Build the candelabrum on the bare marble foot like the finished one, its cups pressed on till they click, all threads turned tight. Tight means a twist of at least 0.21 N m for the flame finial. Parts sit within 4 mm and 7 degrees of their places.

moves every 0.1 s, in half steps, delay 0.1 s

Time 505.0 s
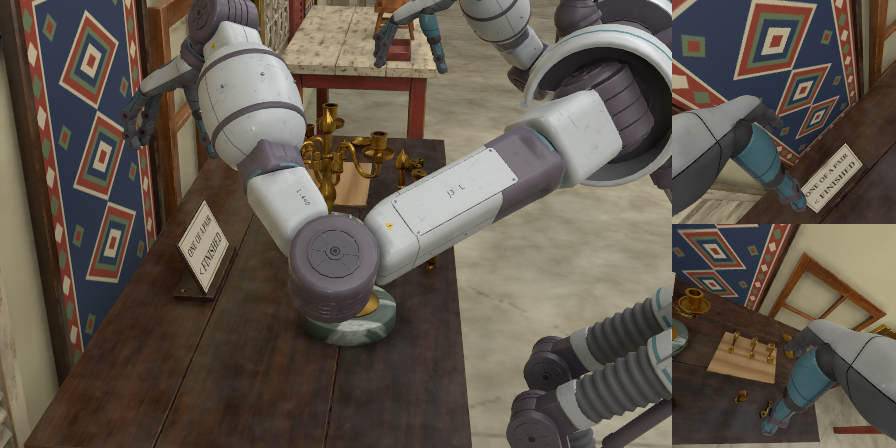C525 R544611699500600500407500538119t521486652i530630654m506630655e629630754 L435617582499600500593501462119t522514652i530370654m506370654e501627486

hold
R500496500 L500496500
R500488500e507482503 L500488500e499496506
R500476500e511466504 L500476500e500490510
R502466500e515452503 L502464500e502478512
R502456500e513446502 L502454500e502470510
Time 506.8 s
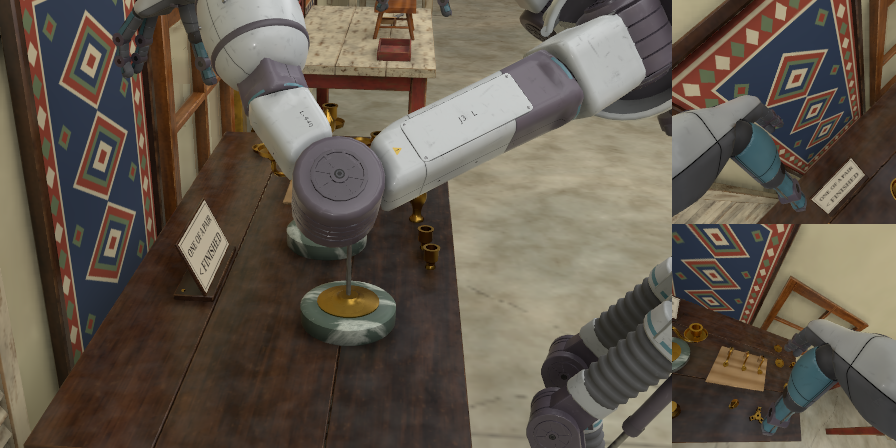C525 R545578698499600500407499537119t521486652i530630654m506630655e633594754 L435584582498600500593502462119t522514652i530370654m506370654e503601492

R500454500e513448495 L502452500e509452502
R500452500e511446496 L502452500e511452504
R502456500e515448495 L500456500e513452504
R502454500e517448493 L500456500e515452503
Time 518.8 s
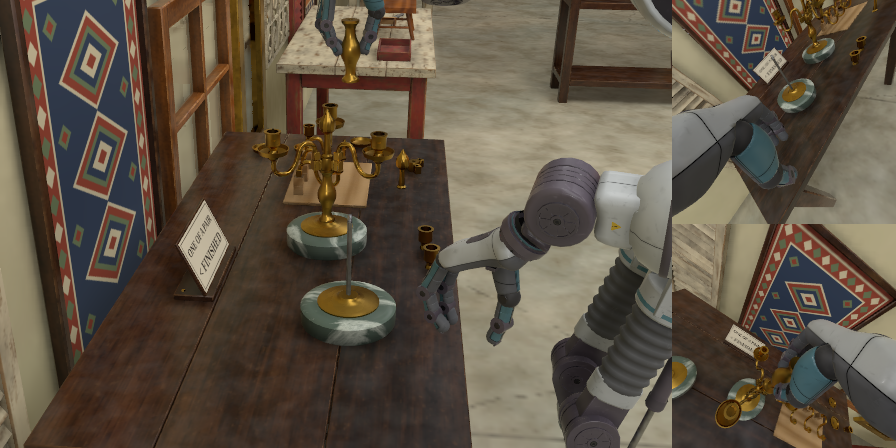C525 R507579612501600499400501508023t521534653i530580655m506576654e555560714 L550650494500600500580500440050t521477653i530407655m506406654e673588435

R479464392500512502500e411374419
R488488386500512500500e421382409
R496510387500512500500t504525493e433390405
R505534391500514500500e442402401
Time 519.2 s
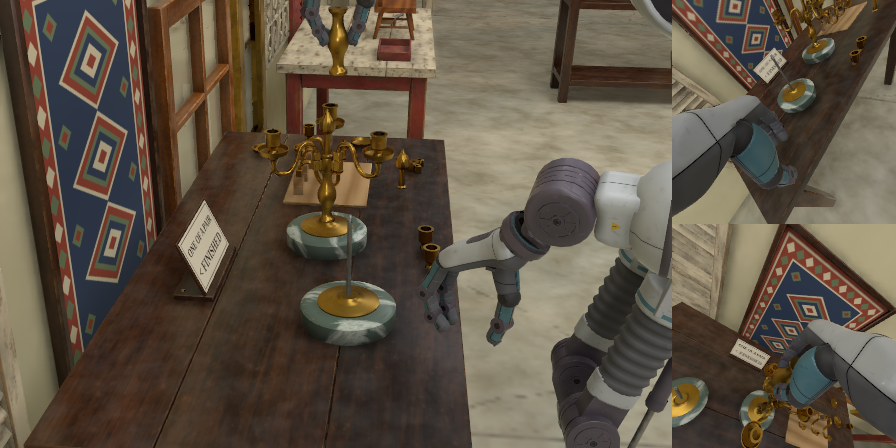C525 R502573590501600500401501516023t521534653i530580655m506576654e539536696 L550650494500600500580500440050t521477653i530407655m506406654e673588435

R513554400498514502500e452418401
R521570410498512502500e459466404
R525578420498512500500e463490405
R525590430498512498500e468506410
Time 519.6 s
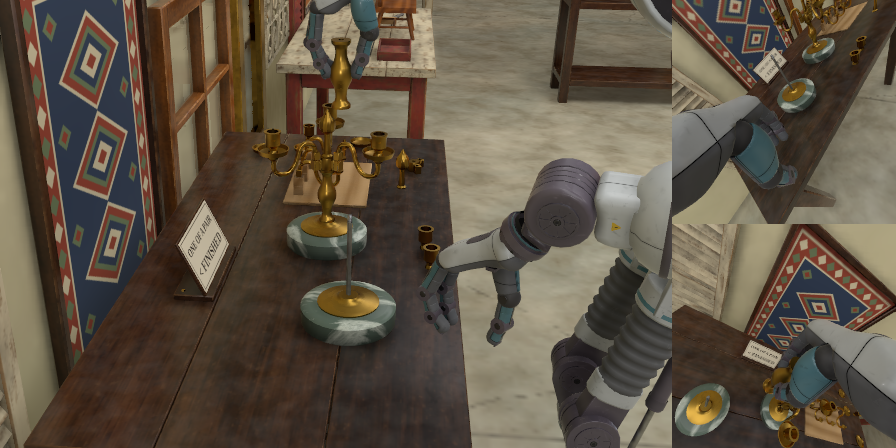C525 R505585571500600500403500525023t521534653i530580655m506576654e530527676 L550650494500600500580500440050t521477653i530407655m506406654e673588435

R523592441498512500500e474524417
R521594453500512500500e481548432
R520590466500512500500e487560445
R512570479e493546465
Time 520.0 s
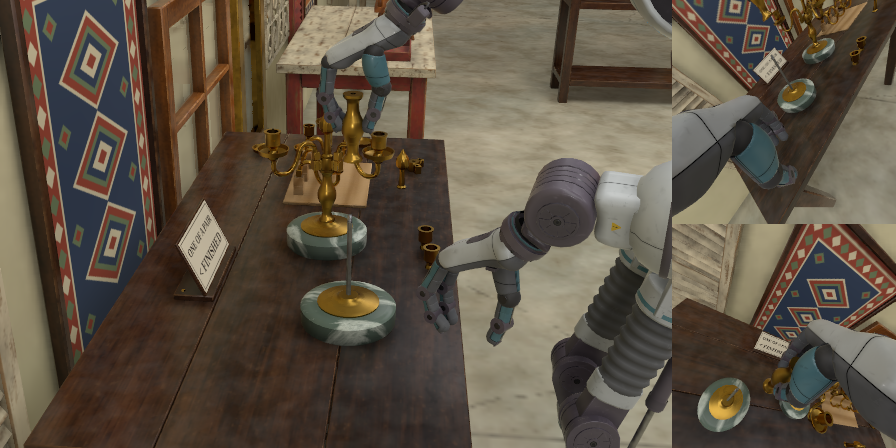C525 R509602560501600500406501533023t521534653i530580655m506576654e526531664 L550650494500600500580500440050t521477653i530407655m506406654e673588435

R506546491498504502500e497530482
R502520500
R500504500500502500500
hold
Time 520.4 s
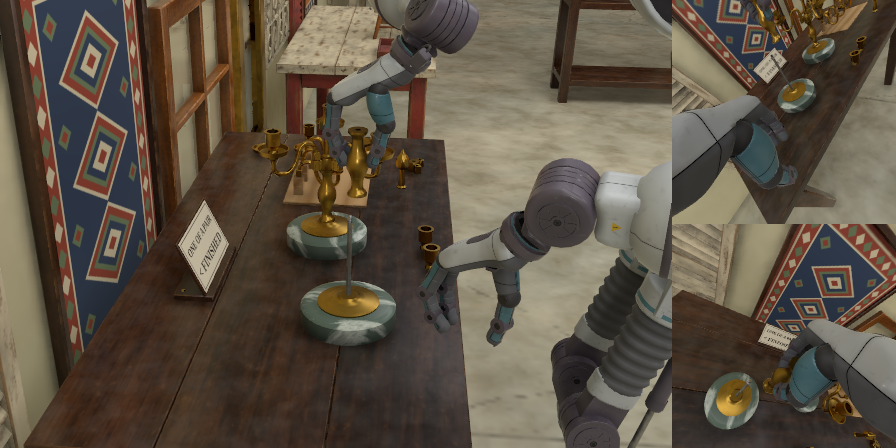C525 R510613558500600500407500537023t521534653i530580655m506576654e525538659 L549650494500600500580500440050t521477653i530407655m506406654e673588435

hold
hold
hold
R500498502
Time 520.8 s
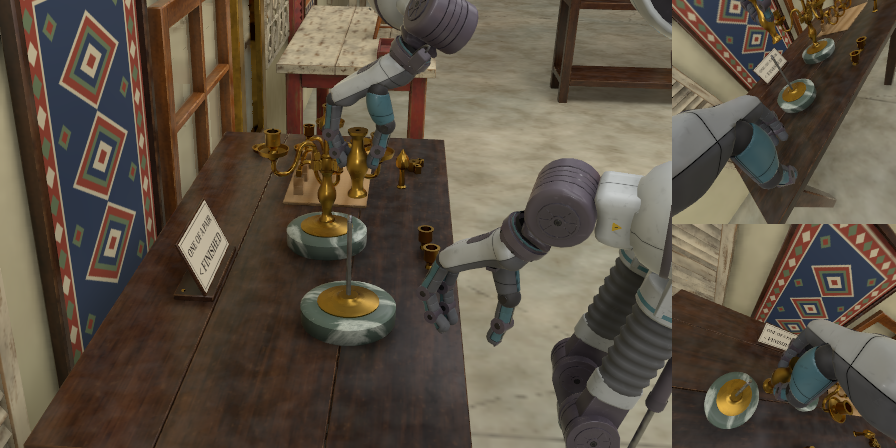C525 R510613557500600500407500537023t521534653i530580655m506576654e525538659 L550650494500600500580500440050t521477653i530407655m506406654e673588435

hold
R500498498
R495500487
R490502471
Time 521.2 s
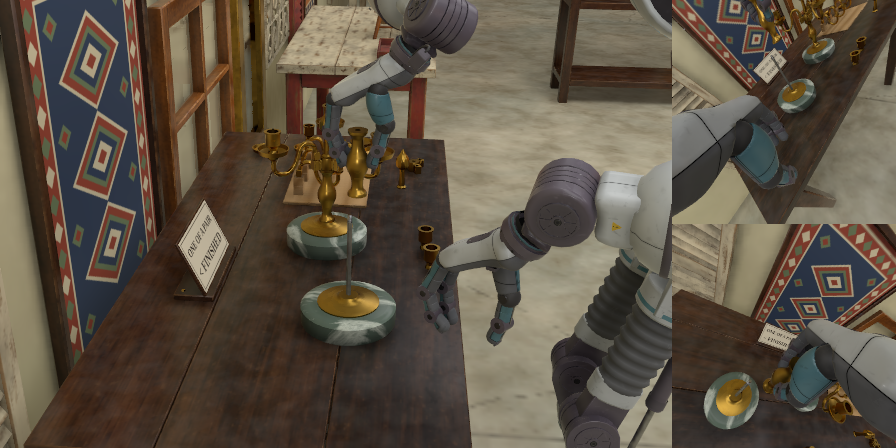C525 R510613557500600500407500537023t521534653i530580655m506576654e525538659 L550650494500600500580500440050t521477653i530407655m506406654e673588435

R488506458500500502500
R487508452e495506452
R489512463e497506464
R495514483e499504482
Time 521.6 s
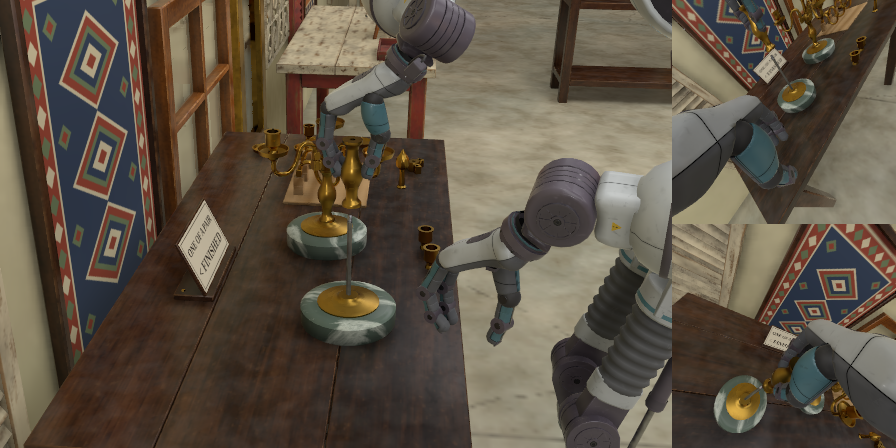C525 R508614549500600500407500537023t521534653i530580655m506576654e524540652 L549650494500600500580500440050t521477653i530407655m506406654e673588435

R499510496
R500502502
hold
hold
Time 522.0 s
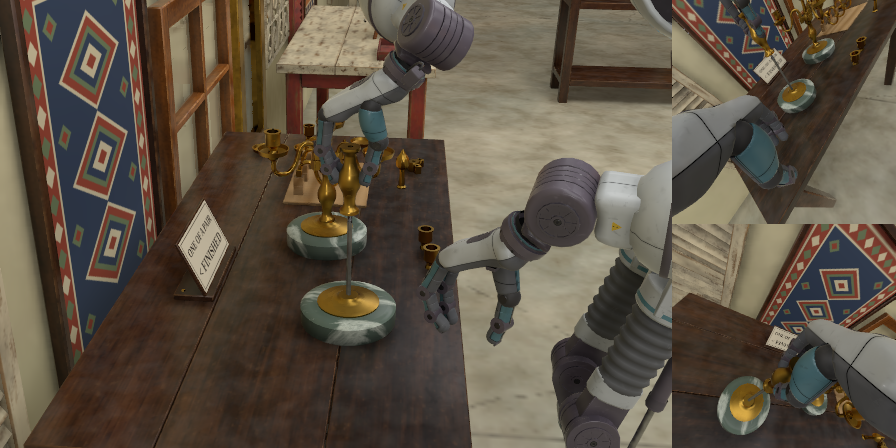C525 R507616548500600500407500537023t521534653i530580655m506576654e524541650 L549650494500600500580500440050t521477653i530407655m506406654e673588435

hold
Rt504525492m500495498
hold
R500498500
R502500498
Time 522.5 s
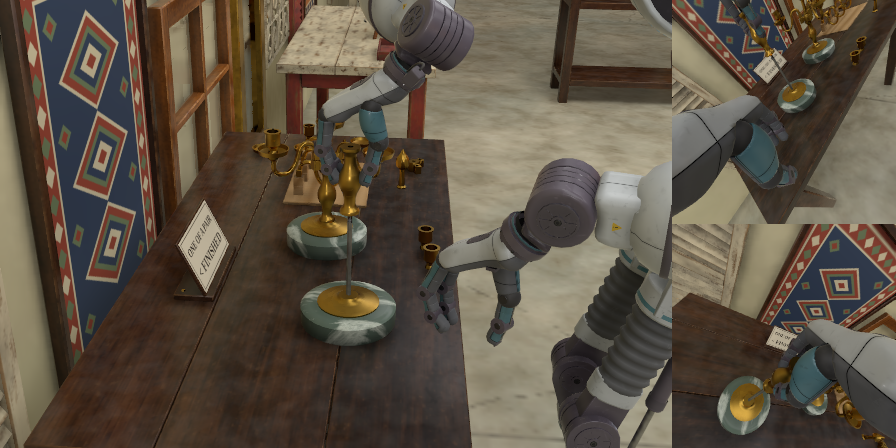C525 R507616548500600500407500537023t521534653i530580655m506576654e524541650 L550650494500600500580500440050t521477653i530407655m506406654e673588435

R502502498
R502506498
R500508500
R500510500
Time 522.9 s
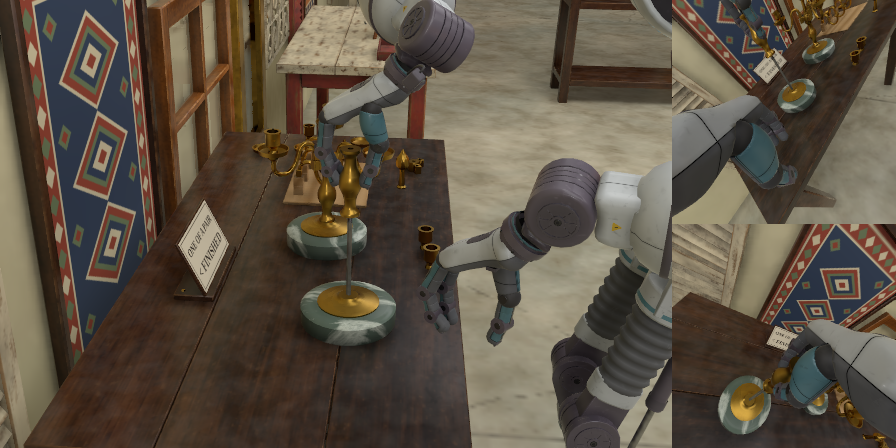C525 R508617548500600500407500537023t521534653i530580655m506576654e524541649 L550650494500600500580500440050t521477653i530407655m506406654e673588435

R500508500
R500508500
R500508500
R500510500
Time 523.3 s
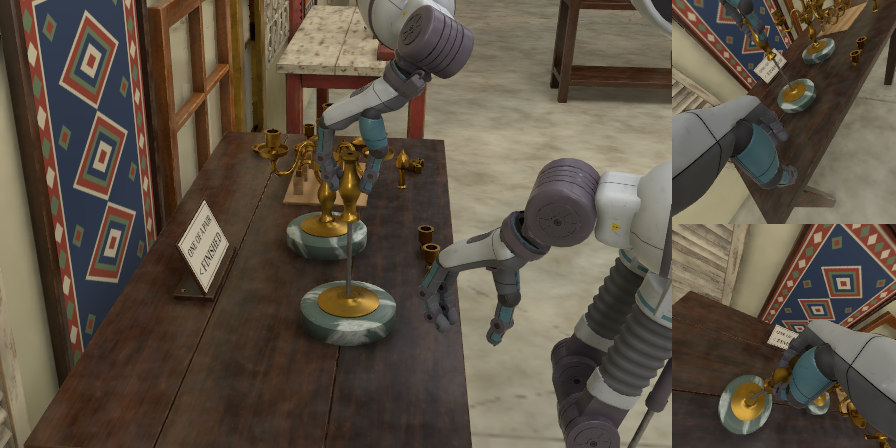C525 R507619548500600500407500537023t521534653i530580655m506576654e524543649 L550650494500600500580500440050t521477653i530407655m506406654e673588435

R502508500
hold
R500498500
R500498500
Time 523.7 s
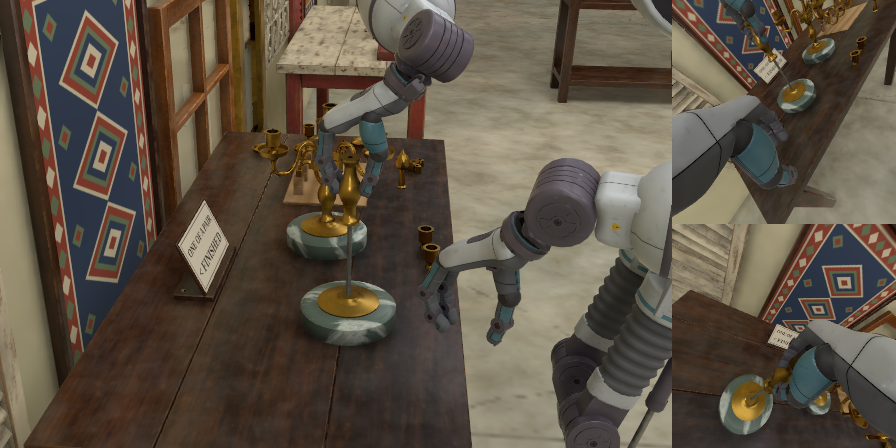C525 R508620548499600500407499537023t521535653i530580655m506576654e524544649 L550650494500600500580500440050t521477653i530407655m506406654e673588435

hold
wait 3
R500510500
R500522500
R502544502
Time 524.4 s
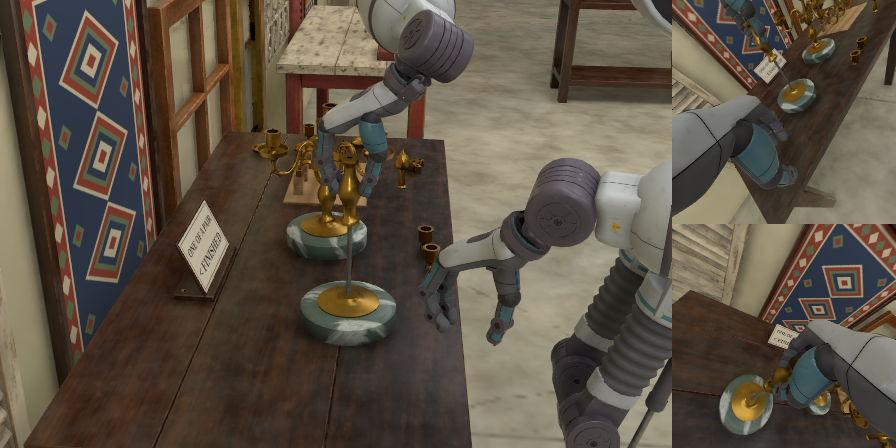C525 R507621548500600500407500537023t521535653i530580655m506576654e524544649 L550650494500600500580500440050t521477653i530407655m506406654e673588435

R500556500
R500566500e505536493
R502570500e504534491
R502568500e504534491
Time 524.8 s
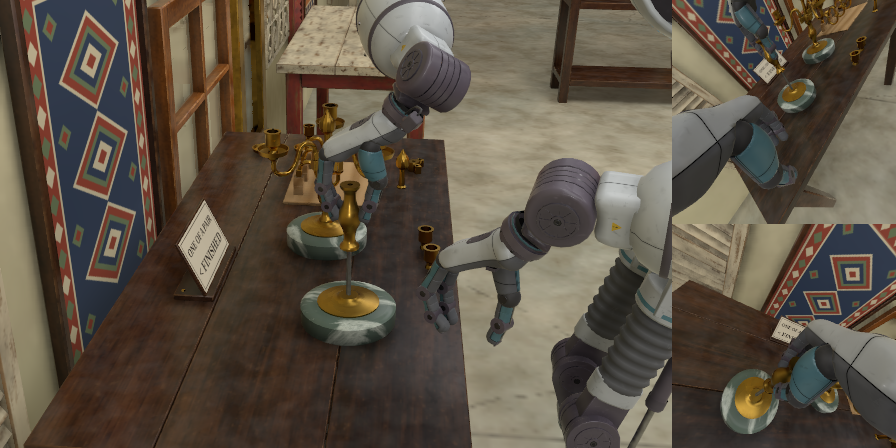C525 R507633548500600500407500538023t521535653i530580655m506576654e525551648 L549650494500600500580500440050t521477653i530407655m506406654e673588435

R502568500e507538493
R500562500e507536493
R500554500e507530493
R502546500e505526495
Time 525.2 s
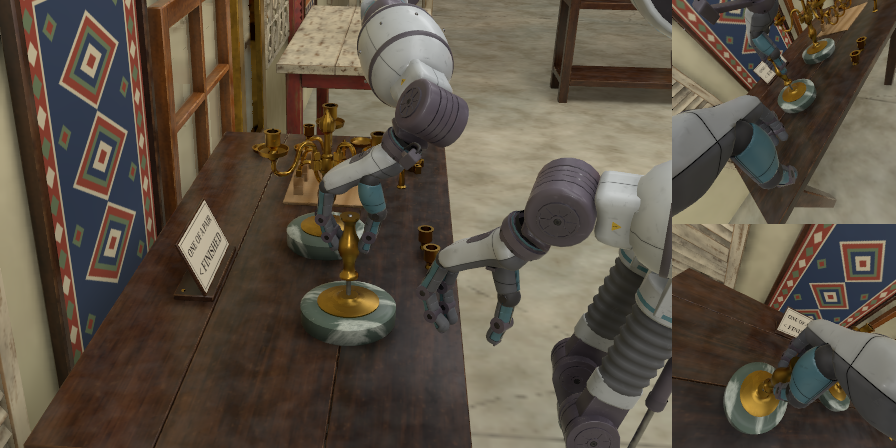C525 R507646548500600500407499537023t521535653i530580655m506576654e526558646 L549650494500600500580500440050t521477653i530407655m506406654e673588435

R502536500e503520495
R500522498
R500514500t503524493i500480494m500495499
hold
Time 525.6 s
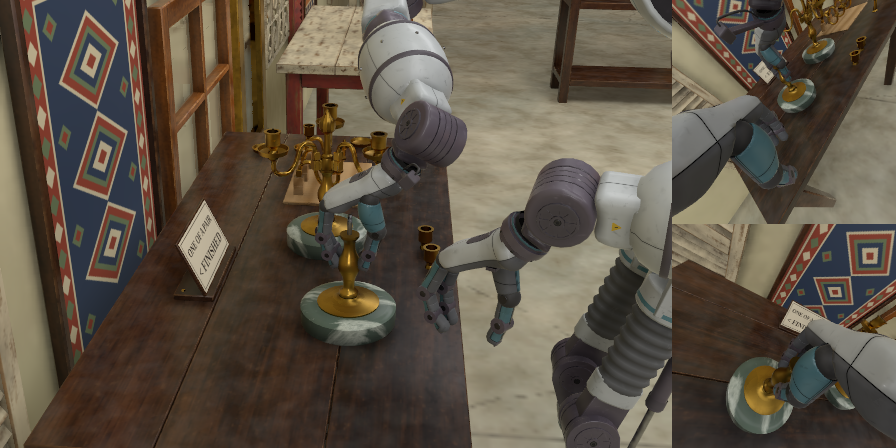C525 R507653548500600500407499538023t521535653i530580655m506576654e527562645 L550650494500600500580500440050t521477653i530407655m506406654e673588435

R502502500
hold
hold
R500498500
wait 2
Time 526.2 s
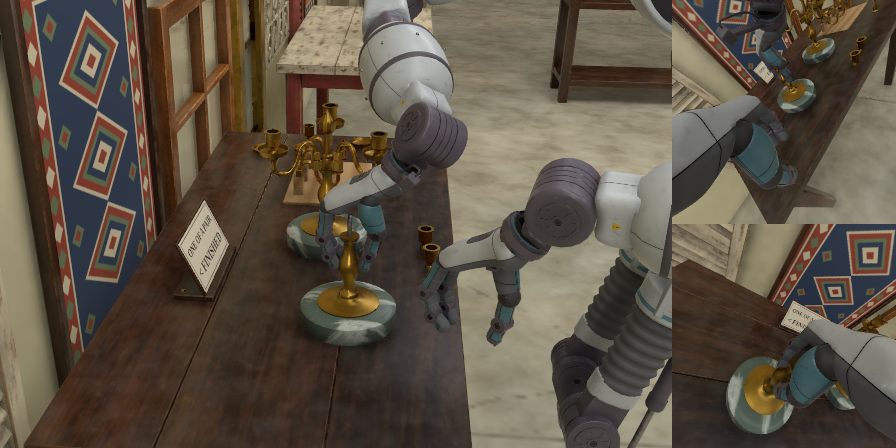C525 R508654548499600500407499538023t521535653i531580655m505576654e527563645 L550650494500600500580500440050t521477653i530407655m506406654e673588435

hold
R500500500500502500500t504521494i498483494m501496498
R500502498t501509498i499493498m500498499
R500502498500500500500t500499500i501500500m500501500
R500498500500496500500i501501500
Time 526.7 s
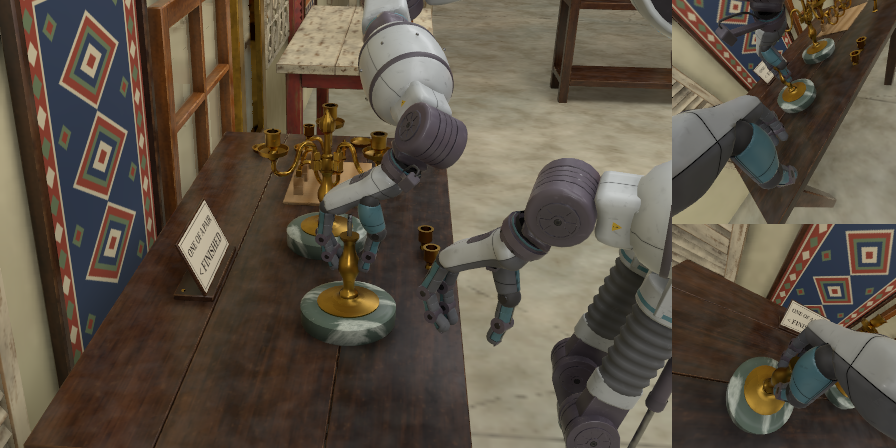C525 R508654548499600500408499538023t521534653i530580655m506576654e527563645 L550650494500600500580500440050t521477653i530407655m506406654e673588435

R500482500m500501500
R500460500500500500500t500499500i500501500m500501500
R500424498t500498500i500502500m500502500e491458508
R500400500t500494500i500506500m500508500e490440512
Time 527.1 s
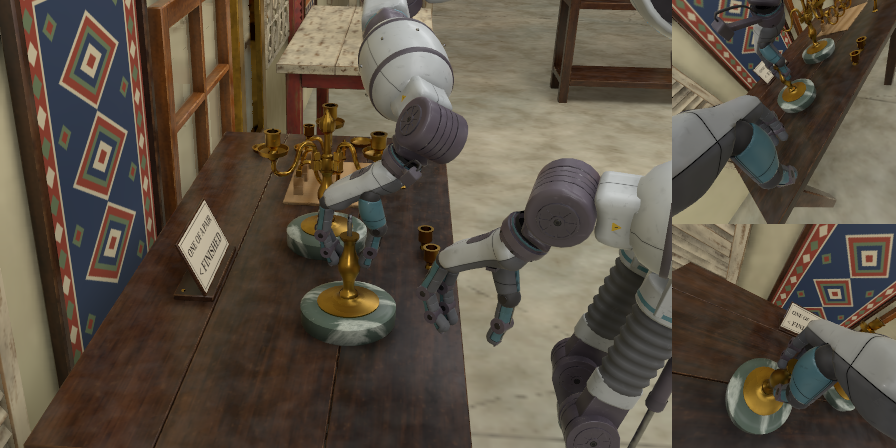C525 R507650548499600500407499537027t521532653i531582655m505578655e527561646 L549650494500600500580500440050t521477653i530407655m506406654e673588435

R498384502t501492500i499508500m500512500e489430514
R499384506500498498500t501490500i499509499m500513500e492432522
R499390525500490498500t501490500i499509499m500512500e496430544
R497396547502484500500t500489500i499510500m500511500e503426571
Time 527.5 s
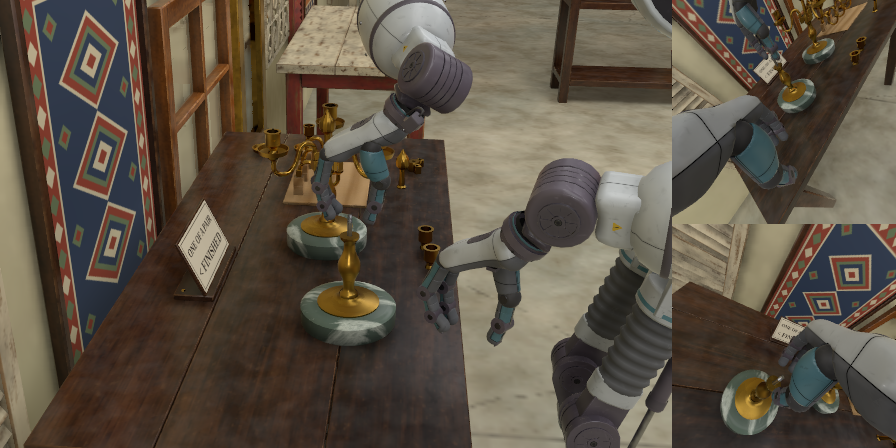C525 R508626548499600500407500536047t521523653i530591655m505591655e525545651 L550650494500600500580500440050t521477653i530407655m506406654e673588435

R498412576502482500500t500489500i500511500m500511500e513432597
R499426592500482498500t500489500i500511500m500511500e522442614
R504442605500482498500t500490500i500510500m500510500e533450628
R505452609500482498500t500494500i500506500e544458632
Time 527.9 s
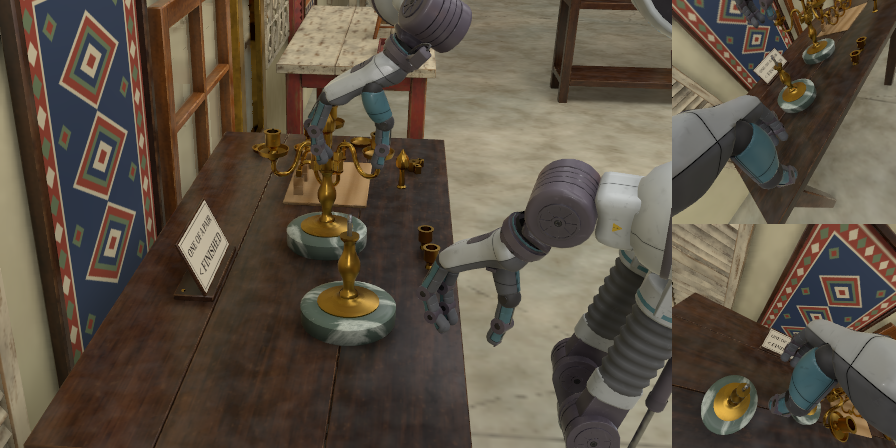C525 R508611561499600500403499526071t521512653i530603655m505603655e527535666 L550650494500600500580500440050t521477653i530407655m506406654e673588435

R508462613500480500500t500498500e556464634
R510472614502480498500e567470636
R513480618502482498500e577478636
R515484617500482498500e587482634
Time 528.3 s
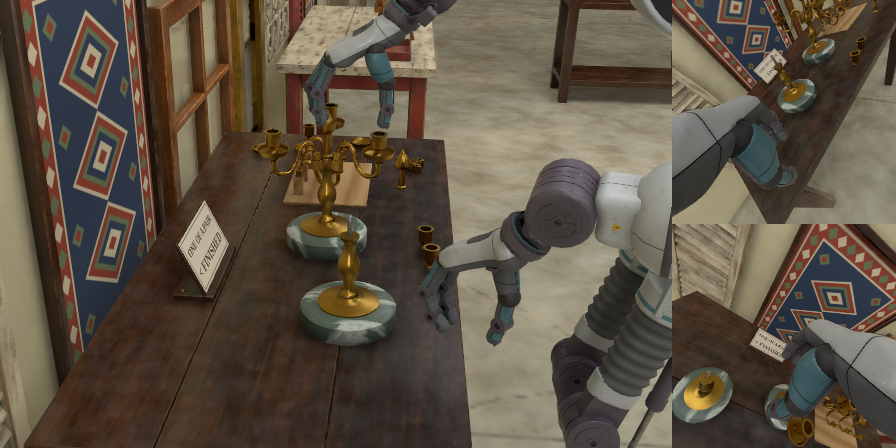C525 R509603583499600500401499512082t521506653i530609655m505609655e537528693 L550650494500600500580500440050t521477653i530407655m506406654e674588435

R517492619500482500500e597490632
R519498619500482500500e608496626
R520500616500482500500e619498620
R522506616500482498500e628502612
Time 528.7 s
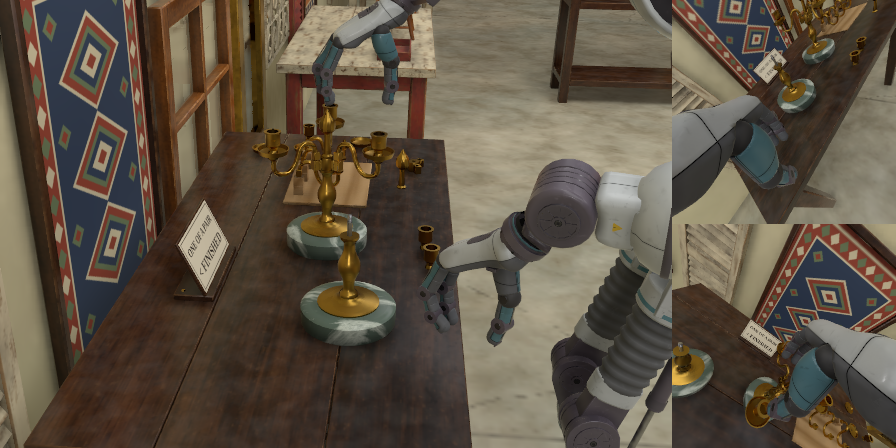C525 R513600609499600500400499498082t521507653i530609655m505609655e563525725 L549650494500600500580500440050t521477653i530407655m506406654e674588435

R524514615500482498500e636508602
R524516615500482498500e642514593
R526518615500482500500e646514582
R530526614500482498500e648518571
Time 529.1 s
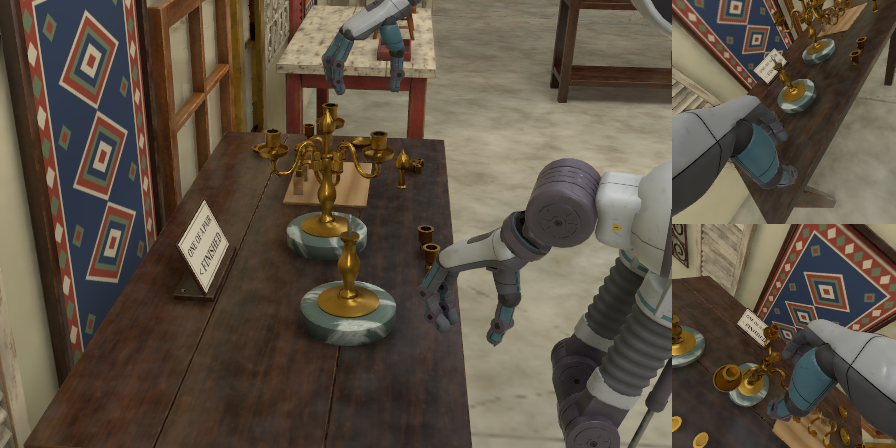C525 R517602629499600500401499486082t521507653i530609655m505609655e583527740 L549650494500600500580500440050t521477653i530407655m506406654e674588435

R532530612500480498500e648518559
R530528610500480500500e648518547
R533536608500482500500e639520534
R533540608500482500500
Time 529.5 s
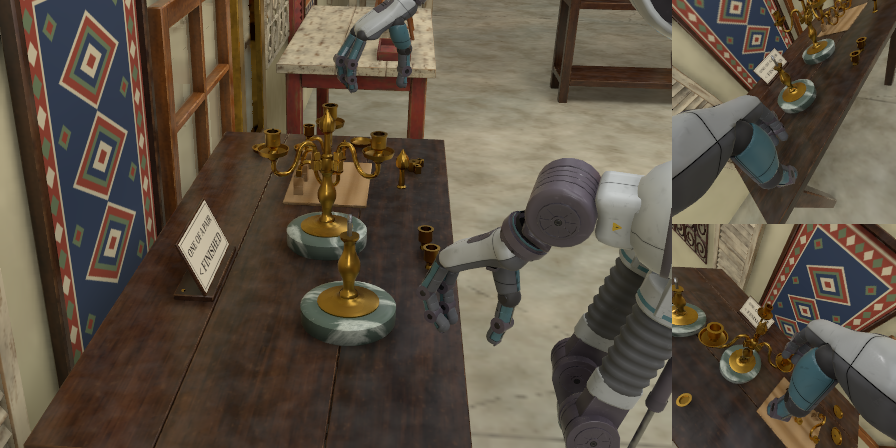C525 R523608652500600500404499473082t521507653i530609655m505609655e613530753 L550650494500600500580500440050t521477653i530407655m506406654e674588435

R535546605500482498500
R536546603500482498500
R536550601500482498500
R537554599502480500500
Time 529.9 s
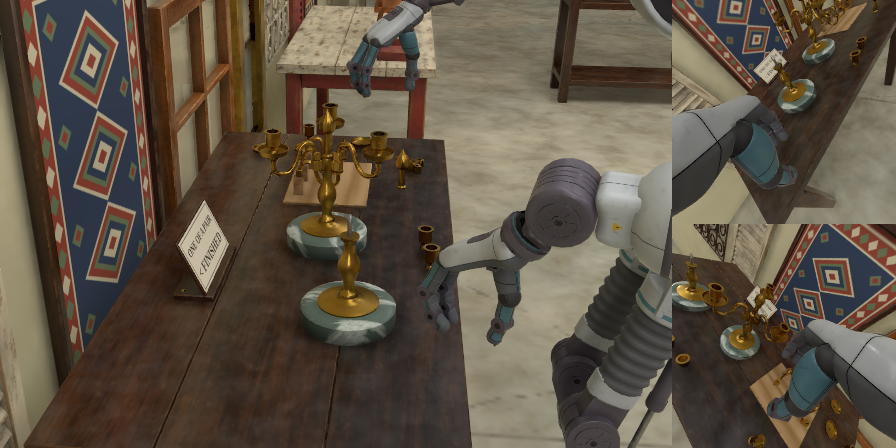C525 R531617675500600499408499460082t521507653i530609655m505609655e643536757 L550650494500600500580500440050t521477653i530407655m506406654e673588435

R539558596502480500500
R539562594500480500500
R538566590500482500500
R539570588500482500500
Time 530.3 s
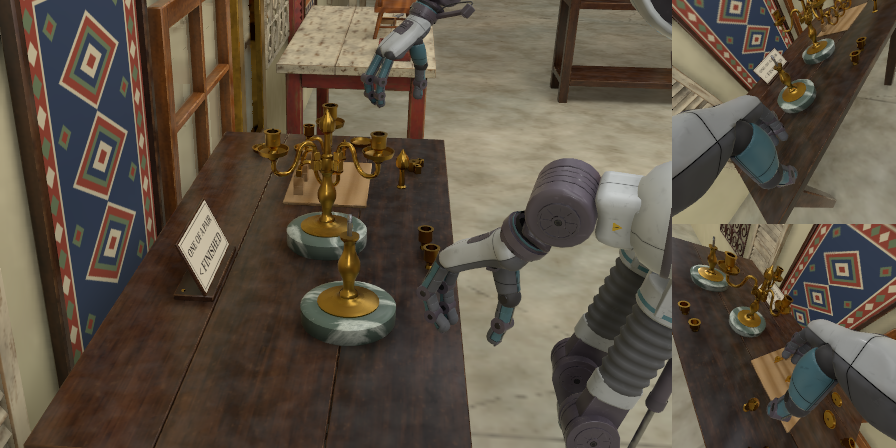C525 R539629694499600499415499448082t521507653i530609655m505609655e657537756 L550650494500600500580500440050t521477653i530407655m506406654e673588435

R541574584502480498500
R540578580502480498500
R536584572500480500500
R535590567500482500500
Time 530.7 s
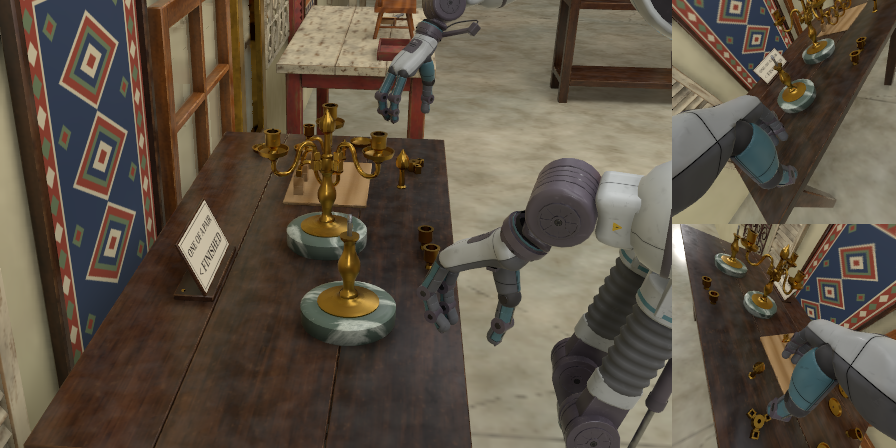C525 R546642709500600500421500438082t521507653i530609655m505609655e661538755 L550650494500600500580500440050t521477653i530407655m506406654e673588435

R531592555500482500500
R524588540502482500500
R515570524502486500500
R506546511502492500500
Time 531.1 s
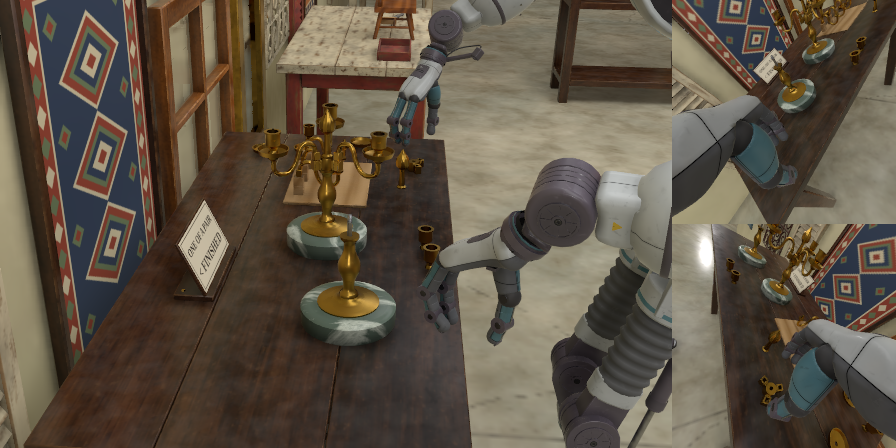C525 R552662721500600500430499428082t521507653i530609655m505609655e654539756 L550650494500600500580500440050t521477653i530407655m506406654e673588435

R503522504
hold
R500500500500500500500
hold
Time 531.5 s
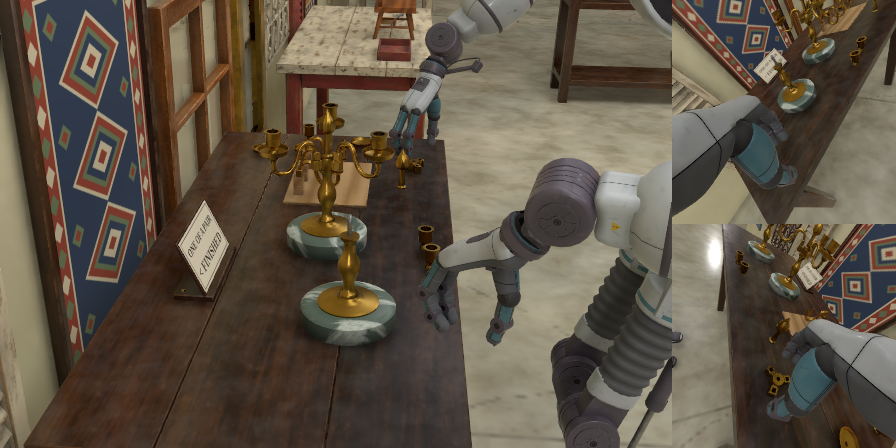C525 R553666722500600500432500427082t521507653i530609655m505609655e652540756 L549650494500600500580500440050t521477653i530407655m506406654e673588435

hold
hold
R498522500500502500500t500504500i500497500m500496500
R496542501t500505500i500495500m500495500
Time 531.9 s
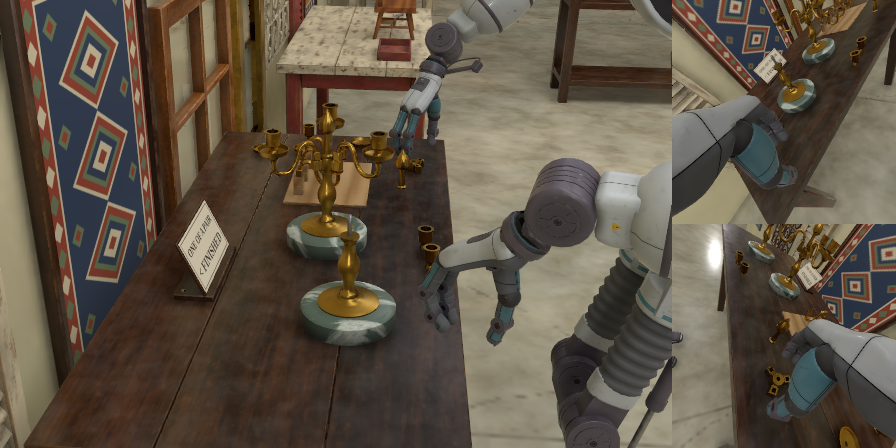C525 R553666722500600500432500427082t521507653i530609655m505609655e652540756 L550650494500600500580500440050t521477653i530407655m506406654e673588435

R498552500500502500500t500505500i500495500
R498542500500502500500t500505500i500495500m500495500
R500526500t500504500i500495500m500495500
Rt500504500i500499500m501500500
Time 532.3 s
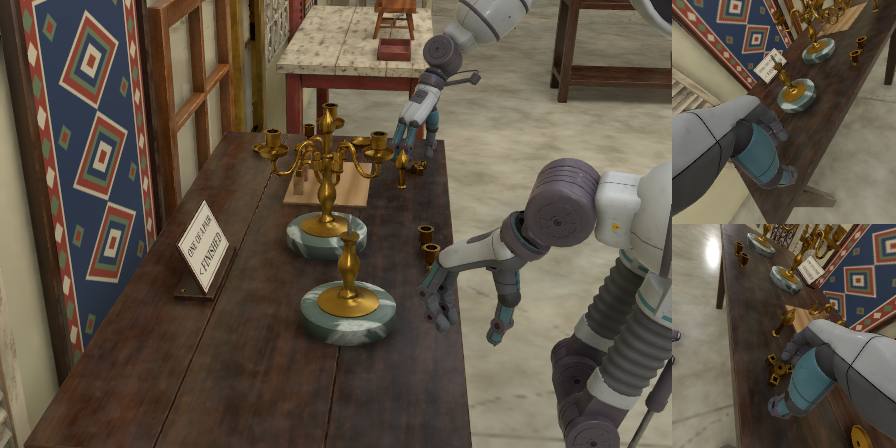C525 R552676722500600500431500428070t521512653i530603655m505603655e645542756 L549650494500600500580500440050t521477653i530407655m506406654e673588435

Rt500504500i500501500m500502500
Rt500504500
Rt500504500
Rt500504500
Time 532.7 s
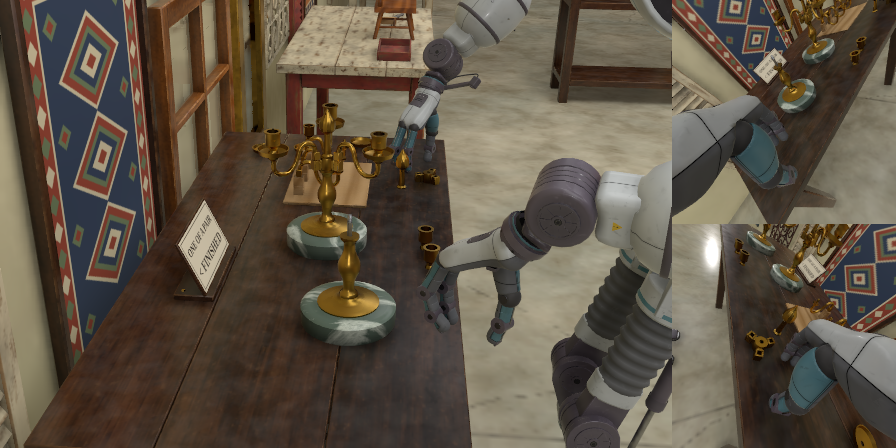C525 R552676722500600500431500428065t521517653i530603655m506604655e645542756 L550650494500600500580500440050t521477653i530407655m506406654e673588435

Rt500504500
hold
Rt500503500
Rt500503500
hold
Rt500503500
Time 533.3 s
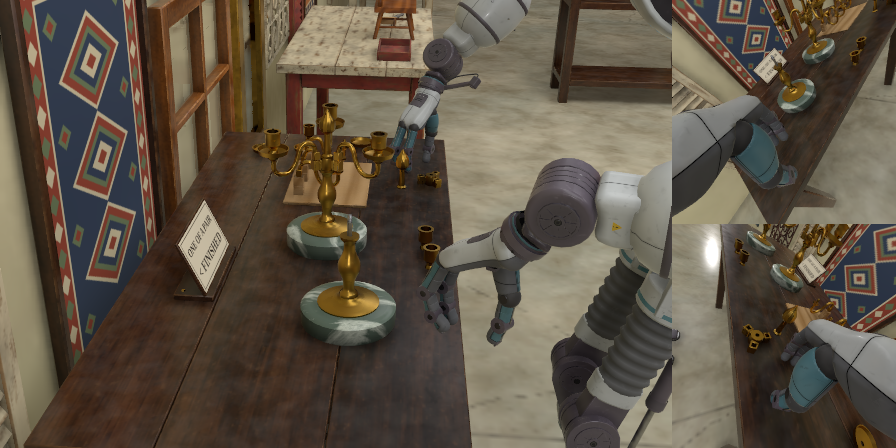C525 R552676722500600500431500428059t522523653i530603655m505604655e645542756 L550650494500600500580500440050t521477653i530407655m506406654e673588435

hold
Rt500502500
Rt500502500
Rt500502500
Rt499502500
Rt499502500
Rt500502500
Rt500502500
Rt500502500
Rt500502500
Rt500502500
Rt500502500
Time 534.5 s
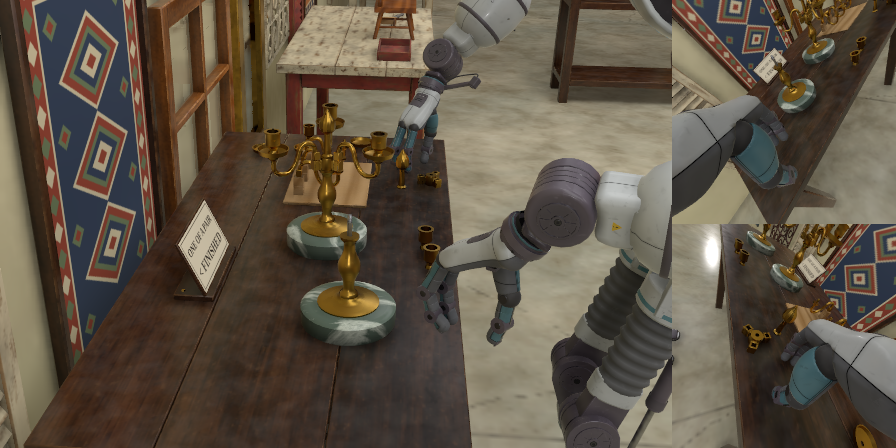C525 R552676722500600500431500428053t522530653i530603655m505604655e645542756 L550650494500600500580500440050t521477653i530407655m506406654e673588435

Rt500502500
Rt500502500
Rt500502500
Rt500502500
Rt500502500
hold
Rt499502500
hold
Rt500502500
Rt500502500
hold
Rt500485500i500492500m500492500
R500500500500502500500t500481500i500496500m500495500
